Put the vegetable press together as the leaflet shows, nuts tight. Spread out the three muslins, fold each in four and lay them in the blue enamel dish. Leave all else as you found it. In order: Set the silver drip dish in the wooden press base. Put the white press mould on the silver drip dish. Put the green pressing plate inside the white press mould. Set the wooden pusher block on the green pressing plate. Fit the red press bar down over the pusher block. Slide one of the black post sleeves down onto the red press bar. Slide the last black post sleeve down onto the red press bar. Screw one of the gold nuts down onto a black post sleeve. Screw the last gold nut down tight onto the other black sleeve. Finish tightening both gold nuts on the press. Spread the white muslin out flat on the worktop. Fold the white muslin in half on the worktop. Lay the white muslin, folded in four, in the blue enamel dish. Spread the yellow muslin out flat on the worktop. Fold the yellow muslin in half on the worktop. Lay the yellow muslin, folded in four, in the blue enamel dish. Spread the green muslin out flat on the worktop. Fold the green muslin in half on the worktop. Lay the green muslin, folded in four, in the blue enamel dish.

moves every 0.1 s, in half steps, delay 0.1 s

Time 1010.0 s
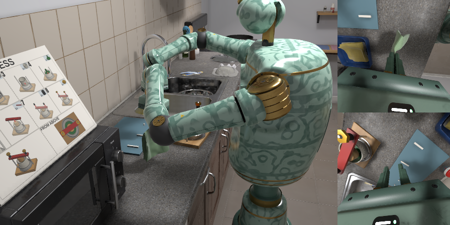C523 R480637589500600500411500454026e536570635 L480640539492600503587508452003e493607469

hold
hold
hold
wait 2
L491498496503498503500
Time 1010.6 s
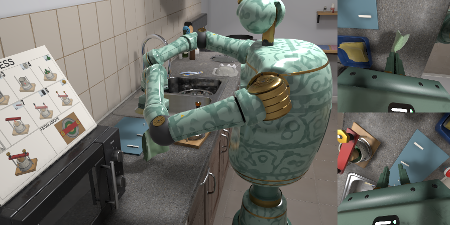C523 R480637589500600500411500454026e536570635 L480640539492600503587508452003e493607469

L478496493503496505500
L463492491504494507500e503512497
L450490490505494511500
L446492491505494513500
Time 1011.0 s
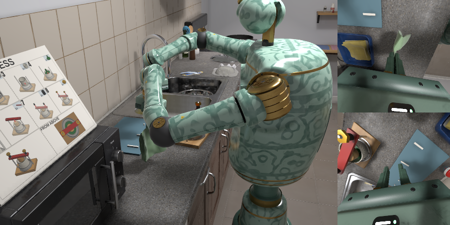C523 R480637589500600500411500454026e536570635 L474639538488599506588513455003e494609468

L444492492505494513500
L447492493505492513500
L445494494505492513500
L445494496505494513500e508514508
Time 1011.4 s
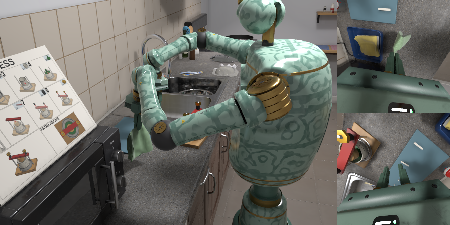C523 R480637589500600500411500454026e536570635 L463638536480598508589521459003e494611468

L445494496505494513500
L444494498505494513500
L444496500505494513500
L445496504508494514500
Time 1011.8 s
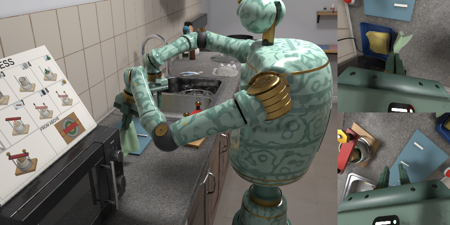C523 R480637589500600500411500454026e536570635 L451637536472595511588530464003e495612470

L446496506508494514500
L444498506506496517500
L444498508505498519500
L445498510507498519500
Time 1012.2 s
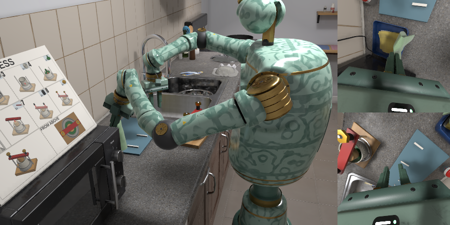C523 R480637589500600500411500454026e536570635 L437637537460591514586542470003e495611472

L445498510506498517500
L445498510506498517500
L445498512506500517500
L445500512506500517500
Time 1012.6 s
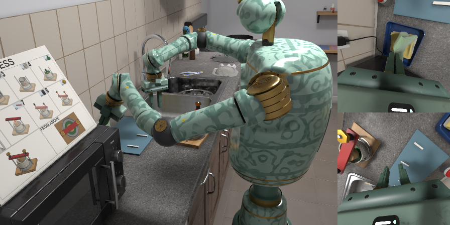C523 R480637589500600500411500454026e536570635 L427637539451586517581552473003e495610474

L445500512507498519500
L445500512507498519500
L445502512505500519500
L448502514507500521500
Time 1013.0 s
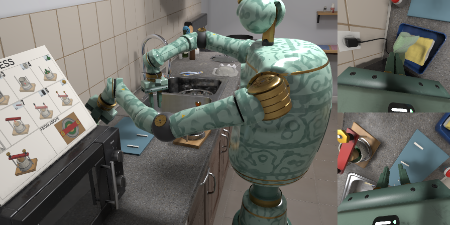C523 R480637589500600500411500454026e536570635 L415637541441578520575562476003e495607478

L450502515508498523500
L455502512508498523500
L461502510508500523500
L467506509508500523500
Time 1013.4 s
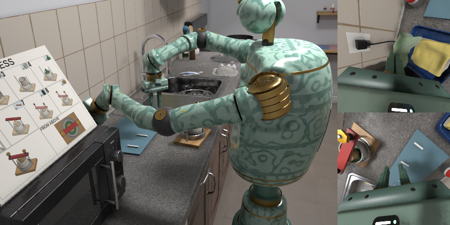C523 R480637589500600500411500454026e536570635 L404638544430568522565574480003e495605482

L471508510508500523500
L476510510508500523500
L479512507508500523500
L485512504505500519500
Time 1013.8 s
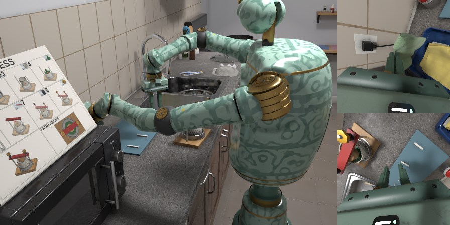C523 R480637589500600500411500454026e536570635 L397640546420554526552584484003e496606485

L491508504504502514500
L497502503
hold
hold
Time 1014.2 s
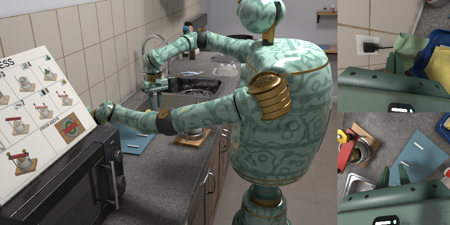C523 R480637589500600500411500454026e536570635 L395643546415545528543589486003e497608487

hold
hold
hold
L501498498
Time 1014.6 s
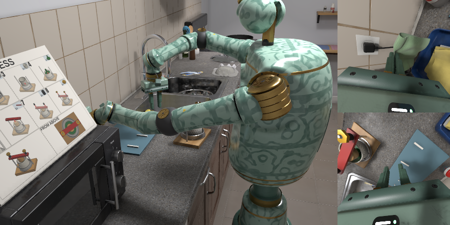C523 R480637589500600500411500454026e536570635 L395642546415545528543589486003e497608487

hold
hold
hold
hold
hold
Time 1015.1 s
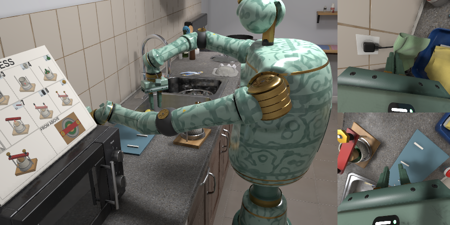C523 R480637589500600500411500454026e536570635 L395642546415546528543589486003e497608486

hold
hold
hold
L502502501
L504508501
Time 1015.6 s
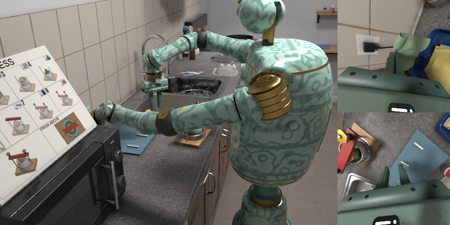C523 R480637589500600500411500454026e536570635 L395642546415546528543589486003e497608486

L510514497499498496500
L514516496498498494500
L517512495498500494500
L519510493498500494500
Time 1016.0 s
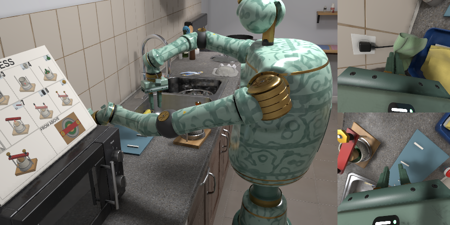C523 R480637589500600500411500454026e536570635 L397646546416548527546588486003e498609486

L520508491498500492500
L523508492497500490500
L523506492497500490500
L525508491496500491500
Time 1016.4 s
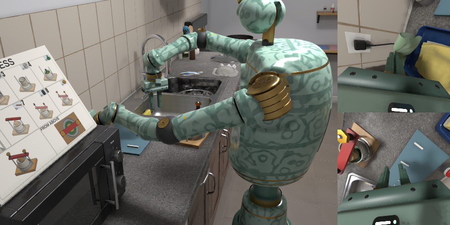C523 R480637589500600500411500454026e536570635 L401647544419553526551585484003e498613481

L525508491496500491500
L523506492497500490500
L523506492497500488500
L523508492497500488500
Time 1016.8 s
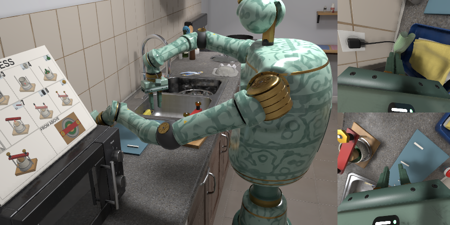C523 R480637589500600500411500454026e536570635 L406649543424560524557580482003e498615477

L521510493497500488500
L521512493496500491500
L521512493496500491500
L521512493497500488500
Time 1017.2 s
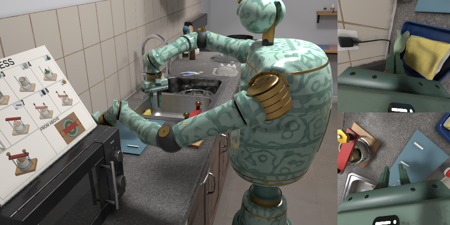C523 R480637589500600500411500454026e536570635 L411652541428566523563575480003e498616475

L521514493497500488500
L519516493497500488500
L519518493496500486500
L519516493495500489500
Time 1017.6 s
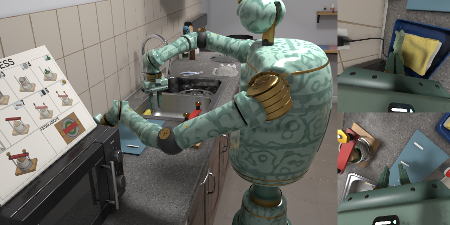C523 R480637589500600500411500454026e536570635 L415655540435573521569569478003e499618474

L515512496496500491500
L512508497498500492500
L506504498
hold
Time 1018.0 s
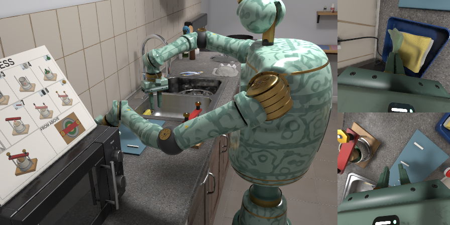C523 R480637589500600500411500454026e536570635 L418657539440577520574564477003e499618474

hold
hold
L504502499499498498500
L507506496498498494500
L511512495498500492500
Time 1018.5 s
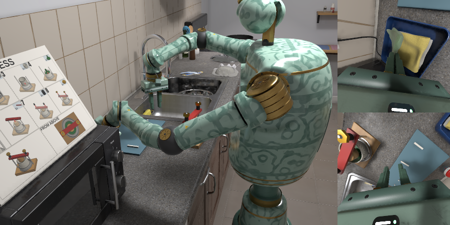C523 R480637589500600500411500454026e536570635 L418659538441579519575562477003e499618475

L513514495496500491500
L514516492496500491500
L515516494497500490500
L515518494497500488500
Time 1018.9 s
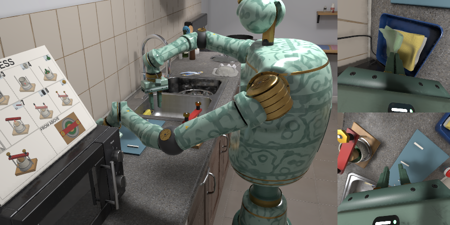C523 R480637589500600500411500454026e536570635 L421662537446583517579556476003e499619475

L515516496495500489500
L514516496496500491500
L513518495497500490500
L513518495497500490500
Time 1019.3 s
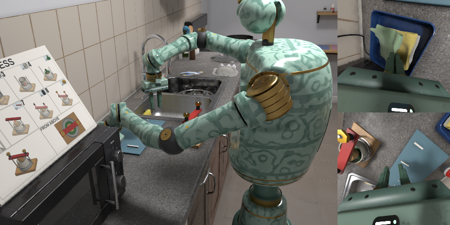C523 R480637589500600500411500454026e536570635 L423665536452586515582550474003e500619476

L515518494497500490500
L514518496497500490500
L512516497498500492500
L510512497
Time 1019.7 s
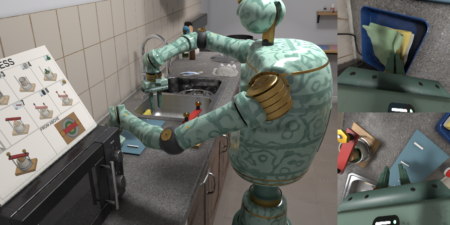C523 R480637589500600500411500454026e536570635 L426669536458590513586544473003e500619477

L507510496497500497500
hold
L500500500
hold
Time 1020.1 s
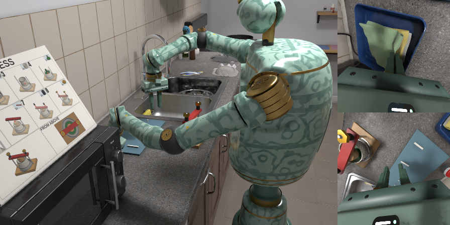C523 R480637589500600500411500454026e536570635 L427671535460591512587542473003e500620478

hold
L502498499
L502500499
L502502499
L502502499
L502504499
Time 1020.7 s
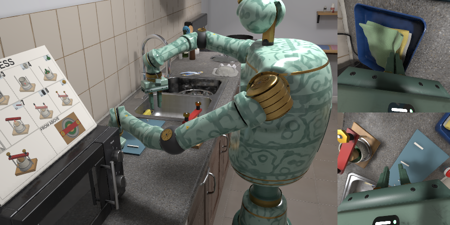C523 R480637589500600500411500454026e536570635 L427672535460591512587542473003e500620478

L502504499
L504504499501500498500
L504504499
L502506499
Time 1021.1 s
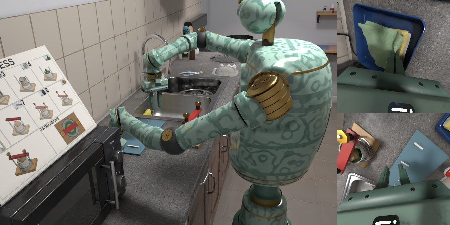C523 R480637589500600500411500454026e536570635 L427673535460591512587542473003e501620478

L502506499500502500500
L502504499
L502502499
L502502499
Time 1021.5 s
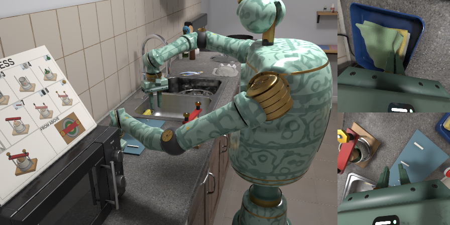C523 R480637589500600500411500454026e536570635 L428674535461591513587541472003e501621478

hold
hold
hold
L501500498499500498510
L503500497499500498504
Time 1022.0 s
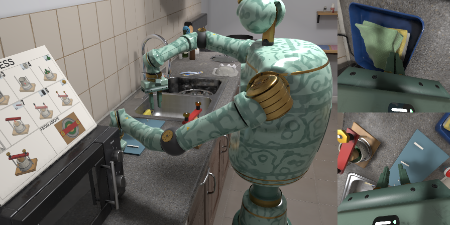C523 R480637589500600500411500454026e536570635 L428674535461591513587541472003e501621478

L506498498499500498507
L508498498499498498500
L508498498499498496503
L510498497497500495500
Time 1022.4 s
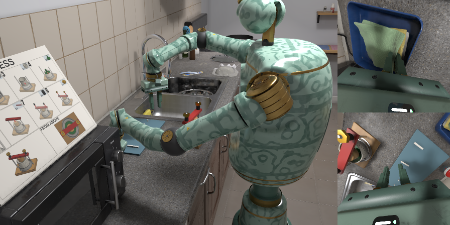C523 R480637589500600500411500454026e536570635 L429674535462592512588540473009e501621477

L510498497496500493500
L507498496498500492500
L506498498498500492500
L506496498
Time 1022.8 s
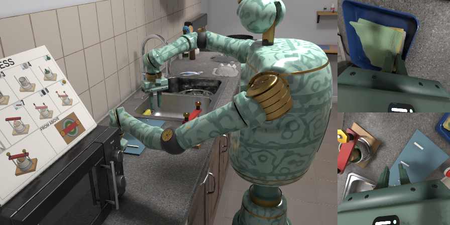C523 R480637589500600500411500454026e536570635 L430674534467594510590534472012e501620479

L504496499499500496503
hold
hold
L502500499
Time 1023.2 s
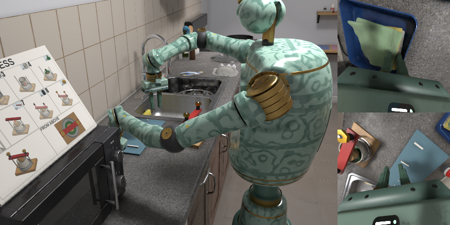C523 R480637589500600500411500454026e536570635 L431674534470595510590532472015e500619479

hold
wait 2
R501492502500502500507 L502486499
R501484502500504500520 L504472499499500498503
R503476503500504500500 L506456498499500496500
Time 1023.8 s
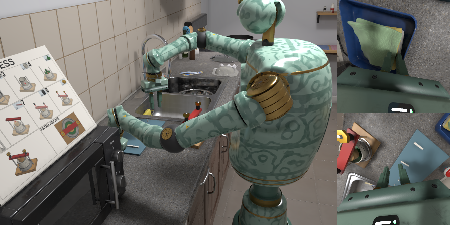C523 R480636590500600500411500454042e536569635 L431672534470595510590532472015e500619479

R503472505500506500512 L510448497498500494518e488482493
R503470505500508500500 L516444498498500494500
R503468505499508498513 L524446498498498492514
R503468505499506498500e508474500 L532450498498496492500
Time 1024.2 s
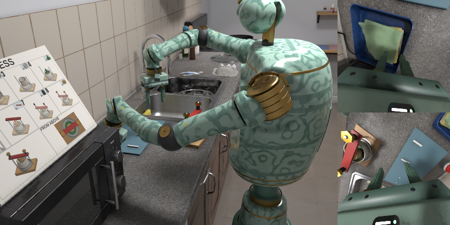C523 R480631590500600500409500458058e537567635 L433663534473596509591528471033e498616477

R504468507500506500509 L539452498496496493514
R503468505500506500500 L542456495496498493500
R505470505500506500508 L544458495498496492507
R507470504500508500500 L544458493498494492500
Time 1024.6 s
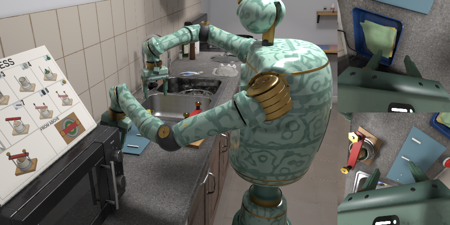C523 R481624592500600500407500463087e539561635 L442652533478597506594523473067e498616475

R509470504500508500508 L542458493498494494507
R511470503500506500500 L544456493498494494500
R511470503500506500505 L545458490498492494508
R509476502 L545460490498492494500e482468470
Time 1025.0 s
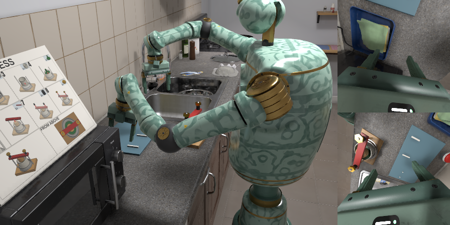C523 R483619593500600500405500467096e541559636 L450644532481598505595519476075e497615473

R506484500500504500500 L545462490500494494507e476450463
R504490499 L547462490500494492500
L549462489498492492507
L551466489498492492500
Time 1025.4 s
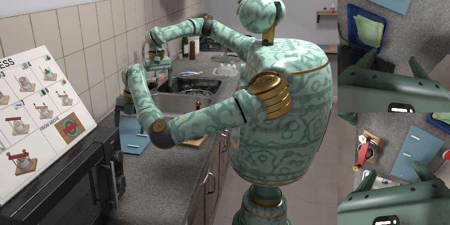C523 R484615593500600500405500470101e543556636 L460634529485599503597515482096e492605464

L548468487498494494503
R500500500 L541474489500494494500
L529482492
L515490496
